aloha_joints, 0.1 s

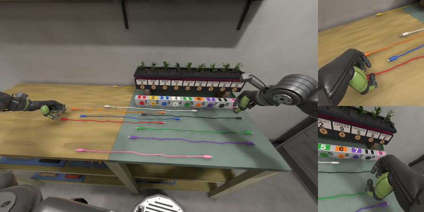R joints 97 63 -87 112 66 -72 77, 523 -253 159, 7 25 -97, 94 -33 -1, 8, tips 17 30 106, 18 64 107, 6 44 74, -10 40 66, -22 39 60. L joints 62 79 -68 36 131 -72 -36, 406 661 41, -3 -45 -89, -99 -14 10, 9, tips 18 -30 106, 18 -64 108, 6 -43 74, -10 -41 64, -22 -39 58. Torso joints 390. Base. Camera 104 18 505, 72 14 -68, 20 -98 0
[1.079, 1.387, -1.188, 0.629, 2.282, -1.249, -0.620, 0.10, 0.018, -0.030, 0.106, 0.018, -0.064, 0.108, 0.006, -0.043, 0.074, -0.010, -0.041, 0.064, -0.022, -0.039, 0.058, 1.688, 1.096, -1.520, 1.960, 1.150, -1.260, 1.350, 0.09, 0.017, 0.030, 0.106, 0.018, 0.064, 0.107, 0.006, 0.044, 0.074, -0.010, 0.040, 0.066, -0.022, 0.039, 0.060, 0.390, 0.000, 0.000, 0.000]

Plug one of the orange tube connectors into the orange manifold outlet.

[1.130, 1.422, -1.172, 0.703, 2.221, -1.269, -0.549, 0.09, 0.018, -0.029, 0.106, 0.018, -0.064, 0.108, 0.006, -0.044, 0.074, -0.010, -0.041, 0.065, -0.021, -0.039, 0.059, 1.687, 1.097, -1.520, 1.961, 1.150, -1.259, 1.349, 0.09, 0.017, 0.029, 0.107, 0.017, 0.064, 0.107, 0.006, 0.044, 0.075, -0.010, 0.041, 0.066, -0.021, 0.039, 0.060, 0.390, 0.000, 0.000, 0.000]
